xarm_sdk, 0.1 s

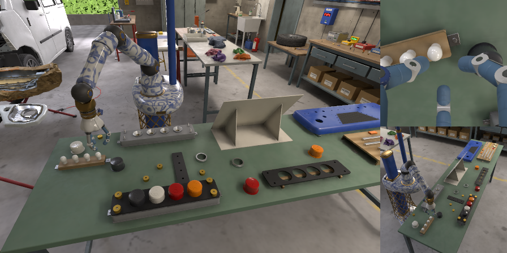R 540 -270 111, 0 -1 -100, 70 71 0, 39, tips 0 -28 146, 24 14 146, -23 14 146. Base. Camera 1318 -12 700, -81 17 -57, 20 98 1
arm.set_servo_cartesian([539.6, -269.7, 111.0, -179.8, 0.2, 135.4])
arm.set_gripper_position(232)
arm.move_thumb(0.0, -27.6, 146.5)
arm.move_index(24.0, 14.0, 146.4)
arm.move_middle(-23.2, 13.5, 146.4)
base.move(0.0, 0.0, 0.0)

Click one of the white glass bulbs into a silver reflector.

arm.set_servo_cartesian([539.2, -269.4, 111.6, -179.8, 0.3, 135.4])
arm.set_gripper_position(233)
arm.move_thumb(0.0, -26.9, 146.7)
arm.move_index(23.7, 13.8, 146.4)
arm.move_middle(-22.9, 13.3, 146.5)
base.move(-2.6, -11.4, 0.0)
